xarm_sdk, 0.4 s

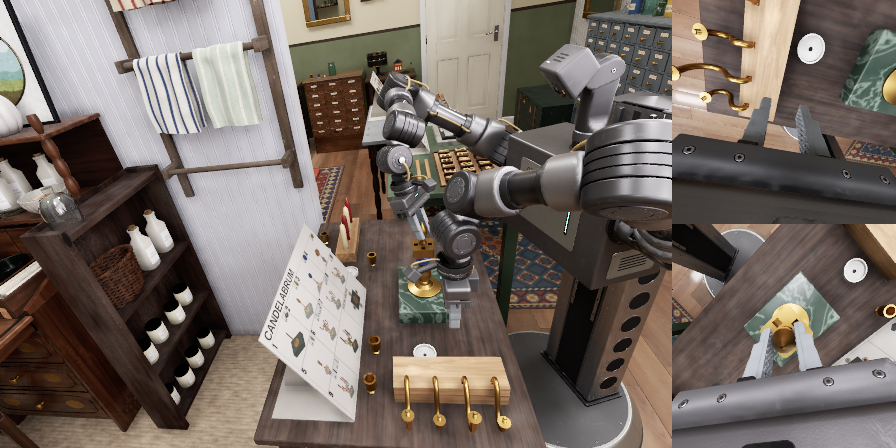R 426 -70 237, -22 26 -94, 75 66 0, 25. L 465 178 186, 0 0 -100, -32 -95 0, 31. Base. Camera 728 692 780, -9 -85 -51, -97 19 -15
right.set_servo_cartesian([426.4, -70.3, 236.9, 180.0, -20.0, 131.1])
right.set_gripper_position(193)
left.set_servo_cartesian([464.5, 178.2, 186.2, -179.9, -0.1, -18.6])
left.set_gripper_position(239)
base.move(0.0, 0.0, 0.0)

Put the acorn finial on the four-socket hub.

right.set_servo_cartesian([426.6, -70.3, 236.8, 179.9, -20.0, 131.1])
right.set_gripper_position(286)
left.set_servo_cartesian([464.4, 178.2, 186.7, -179.9, -0.1, -18.6])
